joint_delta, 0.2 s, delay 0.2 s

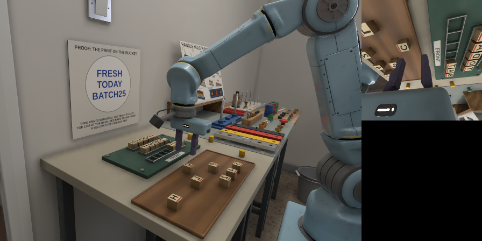R joints -32 17 -12 110 -13 63 91, 463 167 66, 0 0 -100, 100 0 0, 35. Torso joints 332. Camera 170 663 291, 50 -83 -25, -84 -53 8

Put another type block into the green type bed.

R474491508536508469543500
